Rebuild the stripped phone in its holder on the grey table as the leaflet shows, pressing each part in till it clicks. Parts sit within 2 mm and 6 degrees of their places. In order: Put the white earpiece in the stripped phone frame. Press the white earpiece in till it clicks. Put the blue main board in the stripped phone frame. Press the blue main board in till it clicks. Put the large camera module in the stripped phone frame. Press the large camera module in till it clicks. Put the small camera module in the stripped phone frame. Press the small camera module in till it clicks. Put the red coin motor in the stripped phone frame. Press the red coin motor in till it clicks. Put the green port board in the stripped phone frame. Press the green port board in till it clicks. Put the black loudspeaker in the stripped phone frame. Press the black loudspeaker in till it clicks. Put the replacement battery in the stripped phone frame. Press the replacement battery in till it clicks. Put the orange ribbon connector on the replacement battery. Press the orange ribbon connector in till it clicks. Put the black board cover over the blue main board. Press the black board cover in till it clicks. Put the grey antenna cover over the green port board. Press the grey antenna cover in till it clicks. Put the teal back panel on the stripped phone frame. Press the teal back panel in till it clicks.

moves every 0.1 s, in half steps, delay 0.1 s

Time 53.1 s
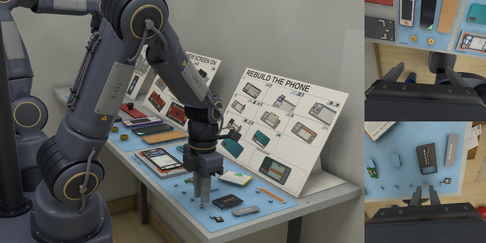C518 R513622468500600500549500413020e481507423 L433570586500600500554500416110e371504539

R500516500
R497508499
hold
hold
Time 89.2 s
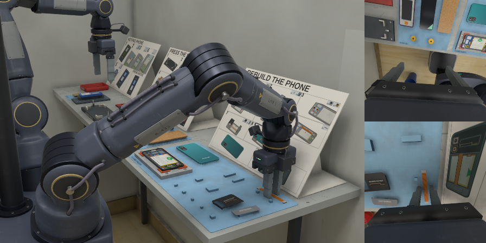C518 R560627485500600500583500556021e515535431 L433570586500600500554500416110e371504539

R497500499500500500488
hold
hold
hold
R499500498500500500497
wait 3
R500486500
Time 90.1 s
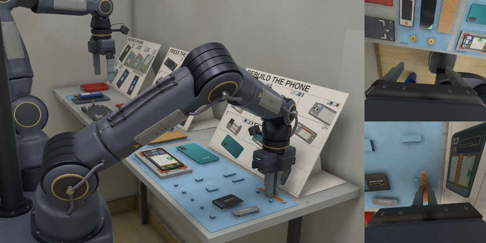C518 R560627485500600500583500556010e515535431 L433570586500600500554500416110e371504539

R496472502
R474466516500502500500
R447470529
R422472547500502500500
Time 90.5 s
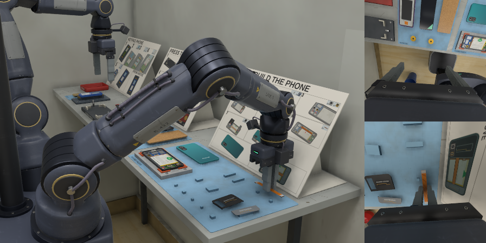C518 R557623487500600500583500556010e513533431 L433570586500600500554500416110e371504539

R407476557500504500500
R399482563
R397486564500504500500
R398488561
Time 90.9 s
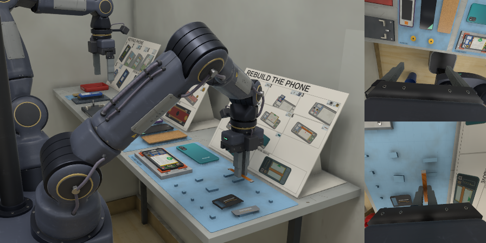C518 R538619499500600500584500554010e508526435 L433570586500600500554500416110e371504539

R396492562500502500500e483488536
R398494561500502500500
R400496560501504502500
R396498562
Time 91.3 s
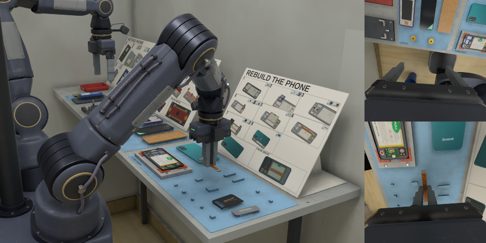C518 R517617512500600499585500552010e503523443 L433570586500600500554500416110e371504539

R398500561500502500500
R396502562500502500500
R402504560500504500500
R417506549
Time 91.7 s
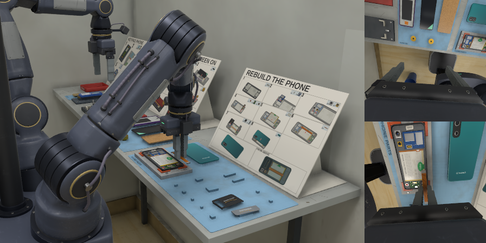C518 R497618525500600499586500550010e499522455 L433570586500600500554500416110e371504539

R437506536503502501500
R467512519
R487516506
R499512498500500500500
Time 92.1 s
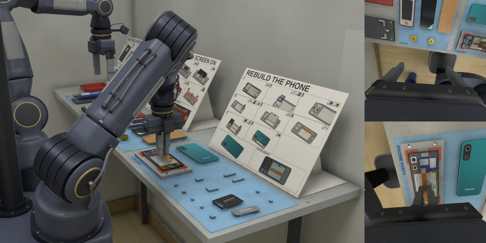C518 R486620532500600500587500549010e495523464 L433570586500600500554500416110e371504539

hold
hold
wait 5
R499504498
R498508496
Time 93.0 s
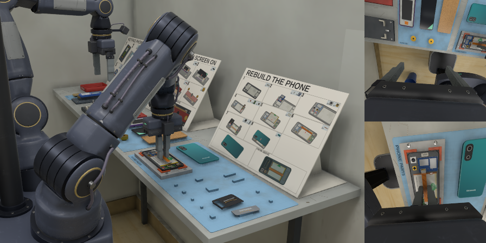C518 R486621532500600500587500549010e495524465 L433570586500600500554500416110e371504539

R498508496
R499504498500500500505
R499502498
hold
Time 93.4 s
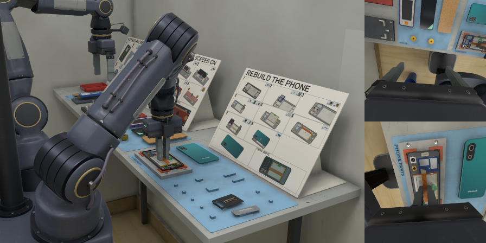C518 R486622532500600500587500549010e495524465 L433570586500600500554500416110e371504539

hold
hold
hold
R499496498
R497492499500500500485
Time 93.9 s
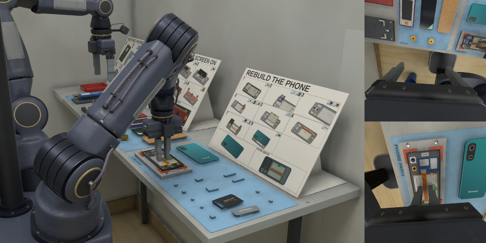C518 R486623532500600500587500549015e495524465 L433570586500600500554500416110e371504539

hold
R499496498
hold
hold
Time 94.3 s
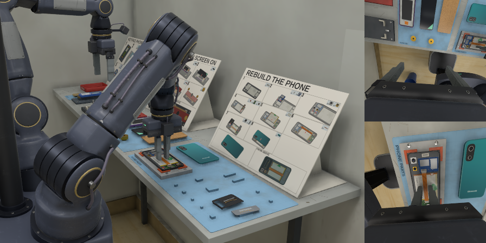C518 R486622532500600500587500549008e495524465 L433570586500600500554500416110e371504539

hold
hold
R499504498
R499510498
R499512498
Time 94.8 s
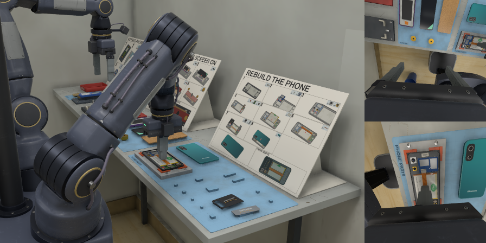C518 R486622532500600500587500549000e495524465 L433570586500600500554500416110e371504539

R499514498
R499516498
hold
hold
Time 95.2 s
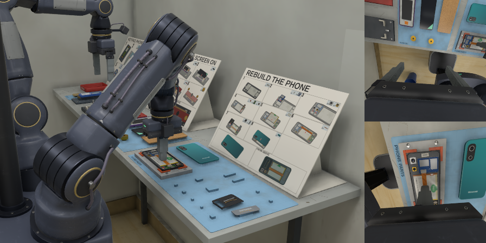C518 R486623532500600500587500549000e495524466 L433570586500600500554500416110e371504539

R498494496
R501474493500500500540
R518466475502498499540
R535472450502498499540
R555484424500498500540e520484426
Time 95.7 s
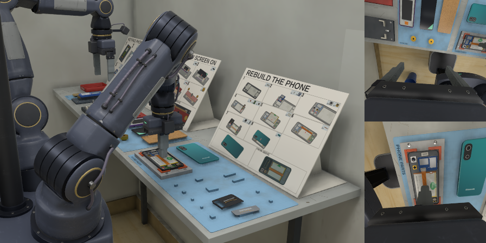C518 R487619531500600500587500550000e495522462 L433570587500600500554500416110e371504539

R564488411500496500540
R570494405500496500540
R572496404500496500539
R569498407498496501500
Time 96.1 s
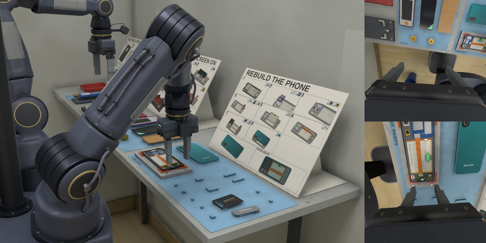C518 R499617514500600501586499552055e498519446 L433570586500600500554500416110e371504539

R569500407498496501500
R570502405
R568504405500496500500
R570504405
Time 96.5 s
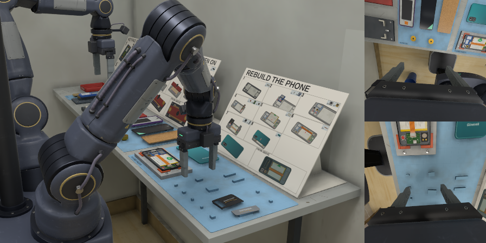C518 R514617495500600500584500554080e497517431 L433570586500600500554500416110e371504539

R568506410500496500500
R558508423
R543510442499498498500
R522514469
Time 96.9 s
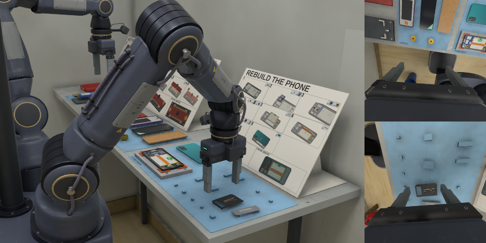C518 R527618477499600501583500556080e495516420 L433570586500600500554500416110e371504539

R508516488
R497512499
R497504499
hold
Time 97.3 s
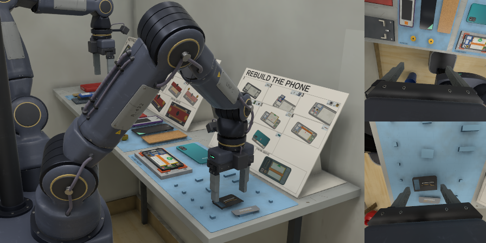C518 R530621473500600500583500556080e496517419 L433570586500600500554500416110e371504539

hold
R498512501
R498524501
R497524499
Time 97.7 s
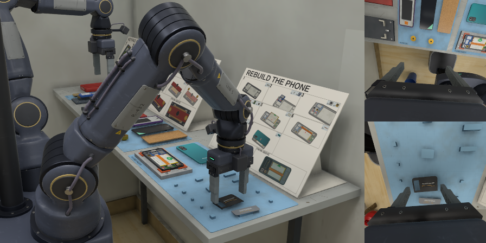C518 R530623473500600500583500556080e497518419 L433570586500600500554500416110e371504539

R497516499
hold
hold
hold
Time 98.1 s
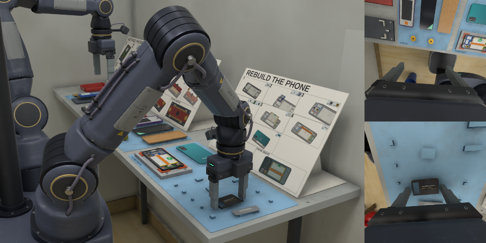C518 R530626473500600500583500556080e499519420 L433570586500600500554500416110e371504539

R499500498500498500486
hold
R499500498500500500500
R497498499
hold
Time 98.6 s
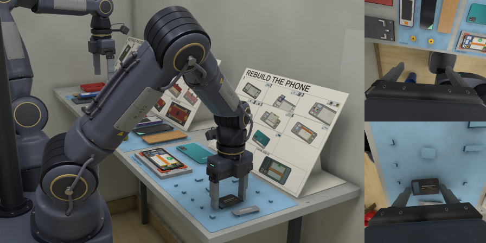C518 R530626473500600500582500557072e499519420 L433570586500600500554500416110e371504539

hold
hold
R500498500500500500494
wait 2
R497500499
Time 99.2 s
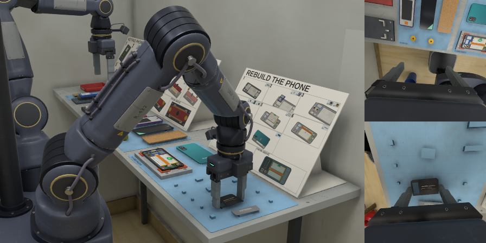C518 R530626473500600500582500557070e499519420 L433570586500600500554500416110e371504539

R497492499
R499478498
R491470510
R476472530500502500500
R459476552
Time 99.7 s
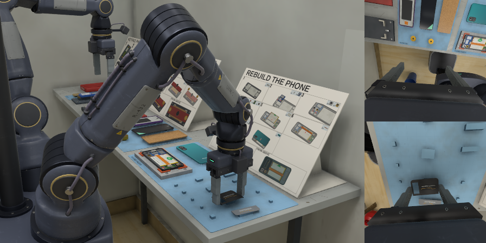C518 R530623474500600500582500557070e497518420 L433570586500600500554500416110e371504539

R448480570500502500500
R439484581500502500500
R438486583500504500500e512506547
R439488585
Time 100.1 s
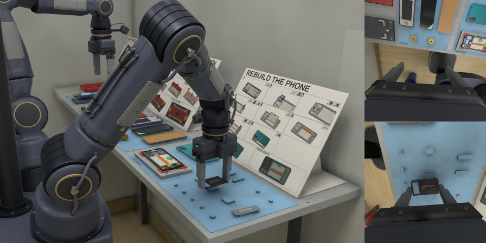C518 R520619487500600499583500555070e497517427 L433570586500600500554500416110e371504539

R439492585503504501500
R436494584
R436496584500502500500
R438496583500502500500
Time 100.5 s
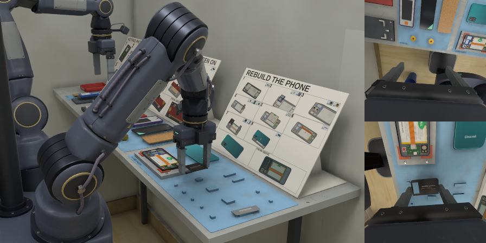C518 R508617505500600500585500553070e498518438 L433570586500600500554500416110e371504539

R440498584
R438498583503504501500
R437500586
R438502583500504500500
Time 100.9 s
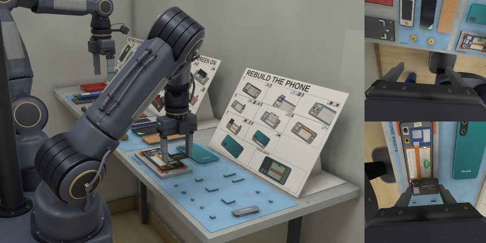C518 R495617523500600500586500552070e497521454 L433570586500600500554500416110e371504539

R438504583
R444506576502502499500
R455506558502502499500
R468510538
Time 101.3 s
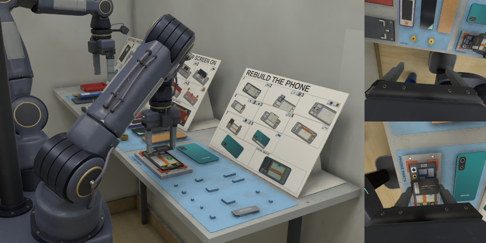C518 R483618540500600499587500550070e493525470 L433570587500600500554500416110e371504539

R487514516
R497514503
hold
hold
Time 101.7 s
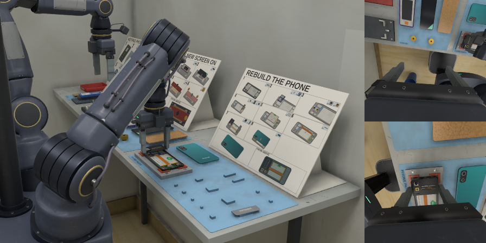C518 R479620546500600500587500549070e491528476 L433570587500600500554500416110e371504539

R500498496
hold
R501502497
R499506498
R498508496
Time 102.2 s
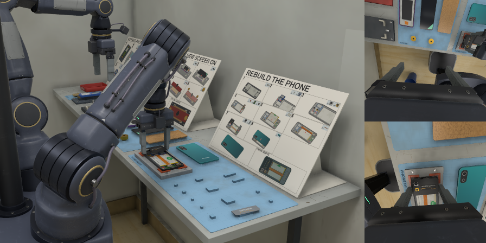C518 R479621546500600500587500549070e491528476 L433570587500600500554500416110e371504539

R498506496
R501504497500500500510
R501502497500500500505
hold
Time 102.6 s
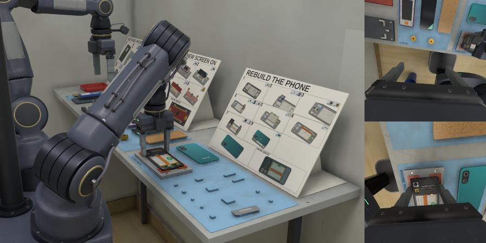C518 R479622546500600500587500549070e491529476 L433570587500600500554500416110e371504539

hold
hold
hold
hold
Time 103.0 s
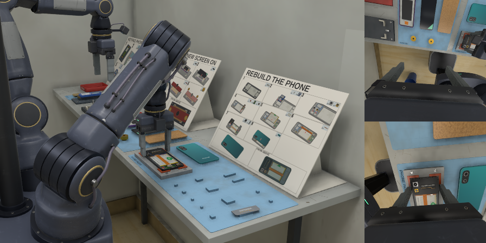C518 R479622546500600500587500549075e491529476 L433570587500600500554500416110e371504539

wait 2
R499494498
R499492498
R499492503
R499496507
R499498507
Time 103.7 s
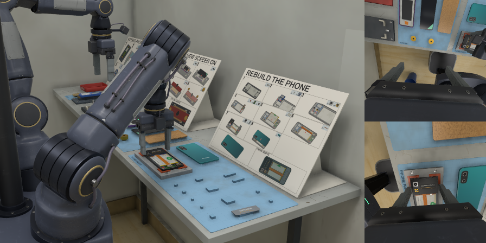C518 R479621546500600500587500549075e491528476 L433570586500600500554500416110e371504539

R499500503500502500500
hold
R498500496500500500460
R498498496500500500460
R499498498502500499460
hold
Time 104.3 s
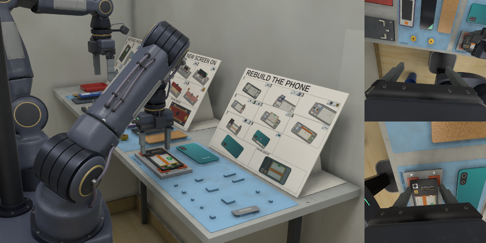C518 R479622547500600500587500549075e491529477 L433570587500600500554500416110e371504539

hold
R500498496500500500460
R500498496500500500472
hold
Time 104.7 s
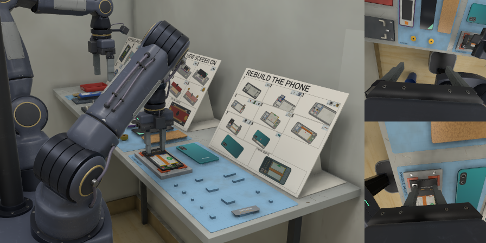C518 R479622547500600500587500549035e491529477 L433570587500600500554500416110e371504539

hold
hold
hold
hold
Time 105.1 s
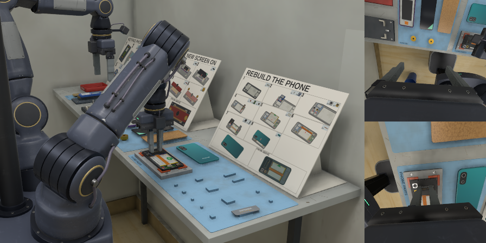C518 R479622547500600500587500549018e491529477 L433570587500600500554500416110e371504539

R499500498
R499504498
R499510498
R499514498
R499516498
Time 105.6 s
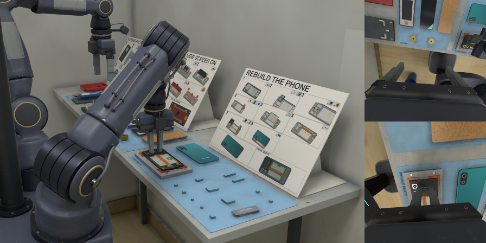C518 R479622547500600500587500549018e491529477 L433570586500600500554500416110e371504539

R499518498
hold
hold
R498494496e507504497
R501474493500500500540e505494487
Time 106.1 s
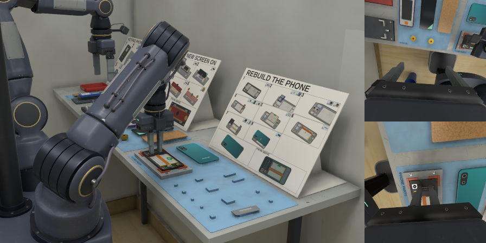C518 R479623547500600500587500549018e491529478 L433570586500600500554500416110e371504539

R516468476500500500540
R532474453500502500540
R550486429500502500540
R560488416500502500540
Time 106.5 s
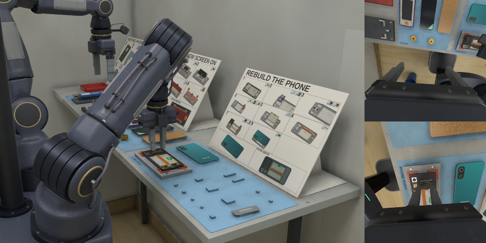C518 R482618543500600500587500549031e493527472 L433570587500600500554500416110e371504539

R562492412500504500535
R563494410
R563496410500502500500
R562496410500502500500
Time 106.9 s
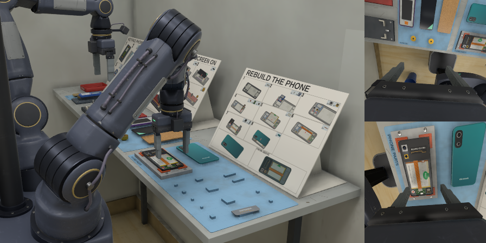C518 R495617525500600500588500547080e497521456 L433570586500600500554500416110e371504539

R563498410
R564500411500504500500
R566500411
R563500410
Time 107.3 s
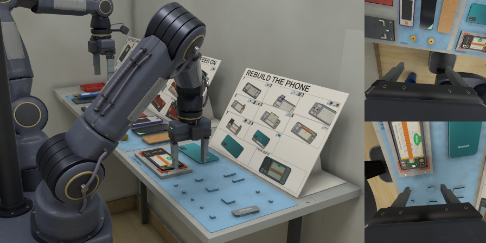C518 R508616507500600501589500545080e498518440 L433570586500600500554500416110e371504539

R563500410500502500500
R562502410500504500500
R562504412
R564504411498502501500e498504451
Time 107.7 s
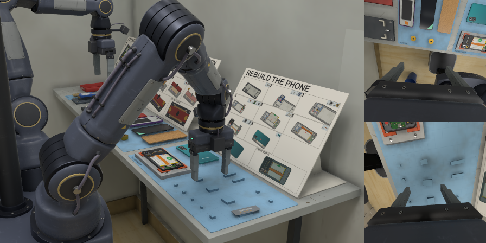C518 R521617489500600501590500543080e496516427 L433570586500600500554500416110e371504539

R566506411498504501500e500506454
R561506413e499504461
R549506427499502498500e498504470
R537508445
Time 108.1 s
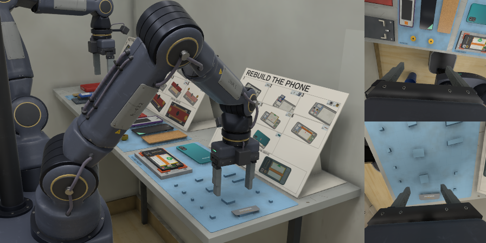C518 R534618471499600500591501542080e496517418 L433570586500600500554500416110e371504539

R520514470
R506516489
R500512500
hold
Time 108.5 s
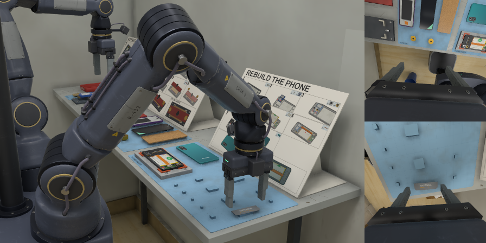C518 R539621464500600500591500541080e496518415 L433570586500600500554500416110e371504539

hold
hold
R497498499
hold
R496498500
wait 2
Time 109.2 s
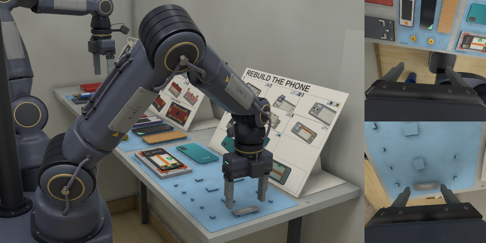C518 R539621464500600500591500541080e497518415 L433570586500600500554500416110e371504539

hold
R498512501
R498524501
R498524501
R499516498
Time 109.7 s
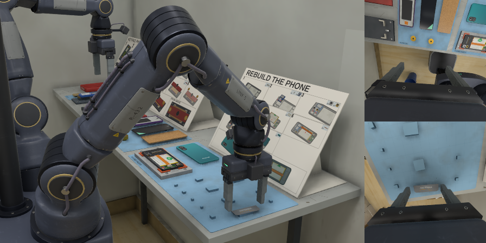C518 R539624464500600500591500541080e498519416 L433570586500600500554500416110e371504539

R499506498
hold
hold
R498498501500502500486
hold
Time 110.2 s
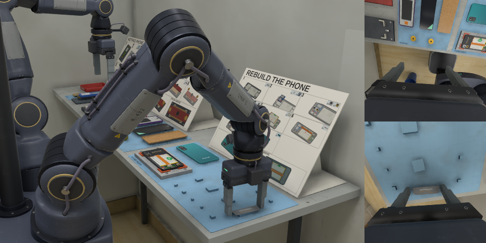C518 R539626464500600500591500541080e499520416 L433570586500600500554500416110e371504539

hold
R499500498
hold
hold
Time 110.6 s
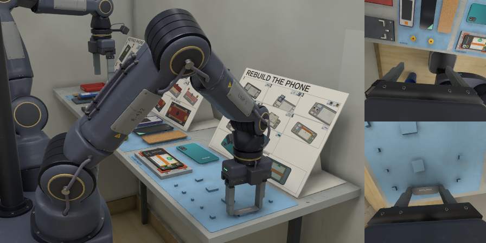C518 R539626464500600500591500540070e499520416 L433570586500600500554500416110e371504539

hold
R497498499500500500494
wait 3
R500486500
R497472503
R481468521502498499500
